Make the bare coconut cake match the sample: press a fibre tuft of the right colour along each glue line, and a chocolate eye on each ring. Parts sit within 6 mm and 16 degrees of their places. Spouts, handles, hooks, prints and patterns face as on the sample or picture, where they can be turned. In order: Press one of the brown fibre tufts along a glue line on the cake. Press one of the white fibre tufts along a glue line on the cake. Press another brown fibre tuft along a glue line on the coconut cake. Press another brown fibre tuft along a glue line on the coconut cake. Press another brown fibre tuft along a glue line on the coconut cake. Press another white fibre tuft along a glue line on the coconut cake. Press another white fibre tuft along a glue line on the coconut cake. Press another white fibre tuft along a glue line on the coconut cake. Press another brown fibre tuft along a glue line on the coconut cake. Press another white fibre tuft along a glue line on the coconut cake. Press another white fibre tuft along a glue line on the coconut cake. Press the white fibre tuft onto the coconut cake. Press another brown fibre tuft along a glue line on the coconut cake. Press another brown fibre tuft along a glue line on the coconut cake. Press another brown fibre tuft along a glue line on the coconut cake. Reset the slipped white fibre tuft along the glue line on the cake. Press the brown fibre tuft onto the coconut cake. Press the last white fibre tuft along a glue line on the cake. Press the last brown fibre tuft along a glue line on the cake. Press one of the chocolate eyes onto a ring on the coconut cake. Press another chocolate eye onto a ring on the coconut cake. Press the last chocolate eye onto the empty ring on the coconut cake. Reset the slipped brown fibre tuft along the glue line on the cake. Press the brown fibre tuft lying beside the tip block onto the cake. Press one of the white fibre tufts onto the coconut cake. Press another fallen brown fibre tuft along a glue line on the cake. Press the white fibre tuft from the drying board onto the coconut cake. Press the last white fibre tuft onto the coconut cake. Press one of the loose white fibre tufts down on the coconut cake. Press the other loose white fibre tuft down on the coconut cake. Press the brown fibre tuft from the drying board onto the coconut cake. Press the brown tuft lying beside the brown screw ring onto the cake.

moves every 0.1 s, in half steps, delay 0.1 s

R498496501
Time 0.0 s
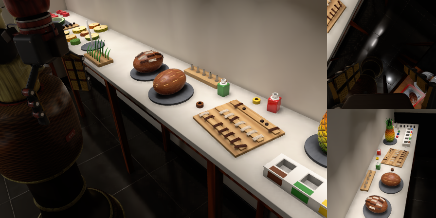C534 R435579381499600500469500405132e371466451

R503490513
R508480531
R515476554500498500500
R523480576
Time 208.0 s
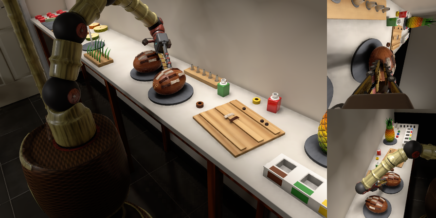C534 R492639545519550416531416456011e437543527

hold
hold
hold
R499498496
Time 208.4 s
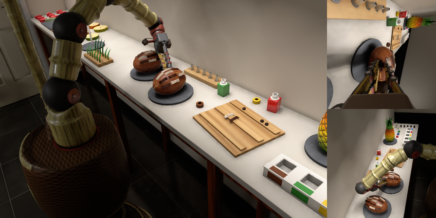C534 R492639545519550416531416456018e437543527

hold
R501496498
hold
hold
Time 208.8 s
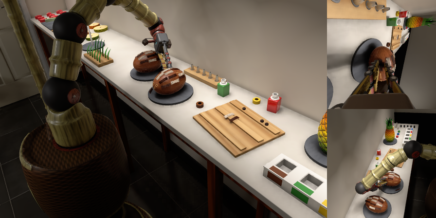C534 R492639545519550416531416456018e438543527

hold
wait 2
R496498499
hold
R499498498
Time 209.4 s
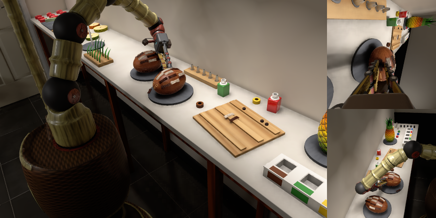C534 R492639546519550416531415457018e437544528

hold
hold
hold
hold
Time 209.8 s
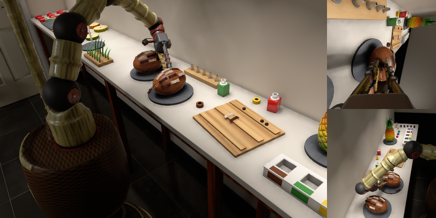C534 R492639546519550416531415457018e437544528

hold
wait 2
R499498496500500500491
hold
hold
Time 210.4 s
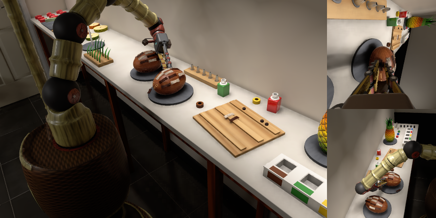C534 R492639546519550416531415457018e438544528

hold
hold
hold
hold
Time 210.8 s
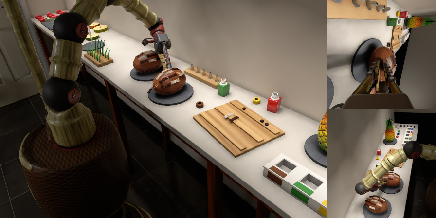C534 R492639546519550416531416456011e438544528

hold
R499494496
R498494499
R499490504
R498486508
R496490507
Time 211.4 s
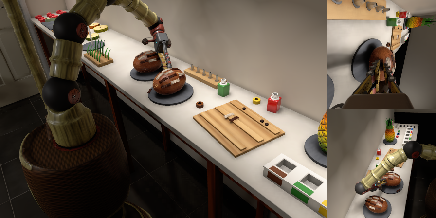C534 R492638547519550416531416456011e437544528

R498494501
R499496498
hold
hold
R498500491
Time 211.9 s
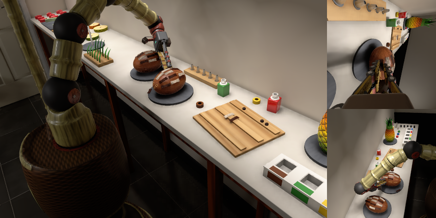C534 R492637547519550416531415457011e437544528

R496504484
R498504485
R501500490
hold
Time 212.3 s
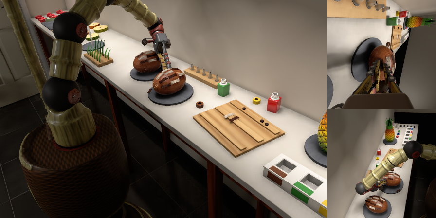C534 R492639545519550416531415457011e437543527

R499498496
hold
hold
R499496498
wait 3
R499496496500500500507
hold
hold
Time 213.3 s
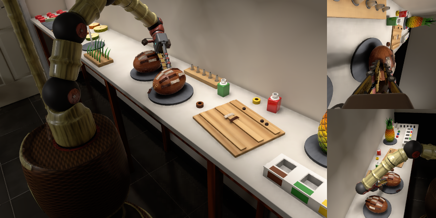C534 R492639545519550416531415457011e437543527

hold
hold
hold
hold
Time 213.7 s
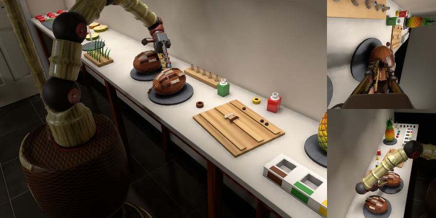C534 R492639545519550416531415457018e437543527

R499498498
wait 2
R501498496
hold
R499498496
hold
R499498496
hold
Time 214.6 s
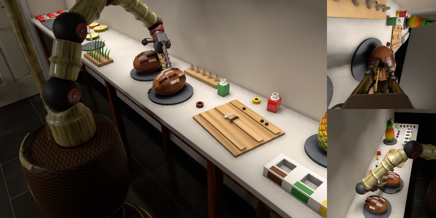C534 R492639545519550416531415457018e437543527

hold
R499498498
R498498499
hold
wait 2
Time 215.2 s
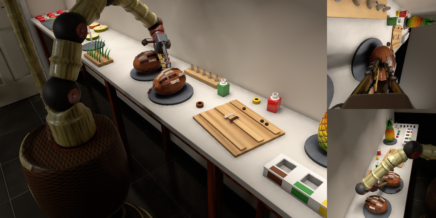C534 R492639545519550416531415457018e437544528

R499496498500500500491
hold
hold
hold
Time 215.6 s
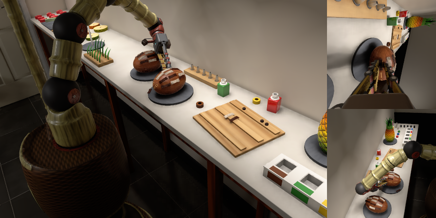C534 R492639546519550415531415457018e437544528

hold
hold
hold
hold
R499496498501500498497
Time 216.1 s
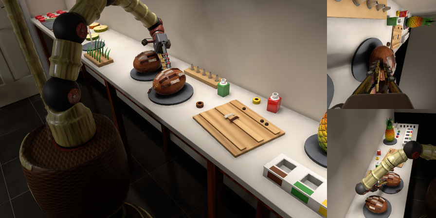C534 R492639546519550415531415457011e437544528

R498494499
R497492503
R498490506
R498490506
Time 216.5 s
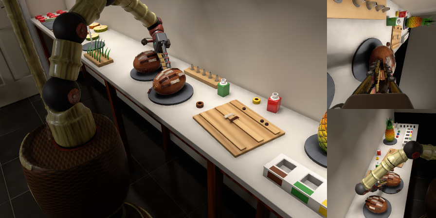C534 R491638547519550416531415457011e437544528

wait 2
R499496496
hold
R499496498
hold
R498498493
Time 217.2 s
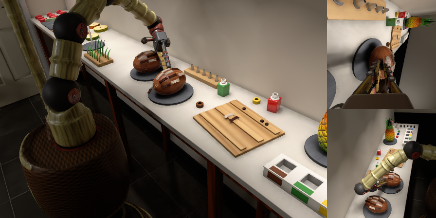C534 R491637547519550415531415457011e437544528

R499502487501500502500
R500502484
R501500488
R500500492
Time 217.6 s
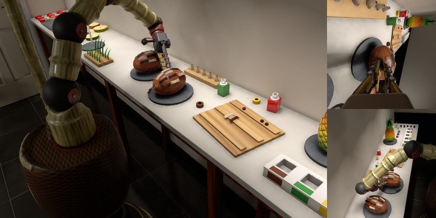C534 R491638545519550416532416456011e437543527

hold
hold
R499496498
hold
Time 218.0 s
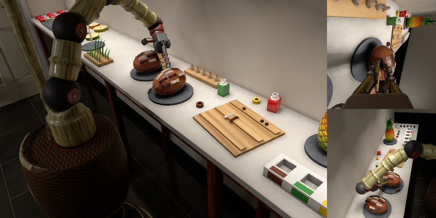C534 R491638545519550416532416457011e437543527

hold
hold
R499498498500500500507
hold
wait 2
